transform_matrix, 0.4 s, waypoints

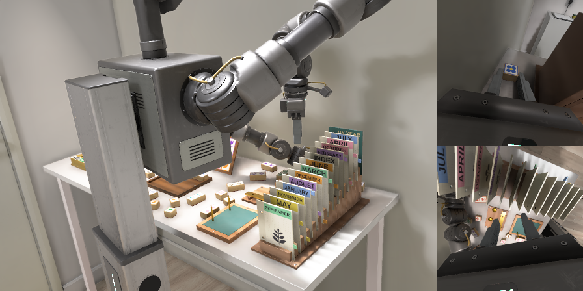R 395 -146 1070, 0 0 -100, -75 -66 0, 45. L 656 -148 822, 37 -86 -36, -93 -37 -7, 30. Base. Camera -401 -918 1452, 52 78 -33, 81 -58 -11
right matrix: 0.658 -0.753 -0.002 0.395 -0.753 -0.658 0.000 -0.146 -0.001 0.002 -1.000 1.070; gripper: 0.045
left matrix: 0.072 -0.927 0.368 0.656 -0.364 -0.368 -0.856 -0.148 0.929 -0.073 -0.364 0.822; gripper: 0.030
base: 0.000 0.000 0.000

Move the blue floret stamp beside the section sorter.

right matrix: 0.658 -0.753 -0.002 0.395 -0.753 -0.658 0.000 -0.146 -0.001 0.002 -1.000 1.071
left matrix: 0.064 -0.929 0.365 0.655 -0.370 -0.362 -0.856 -0.144 0.927 -0.080 -0.367 0.823; gripper: 0.022
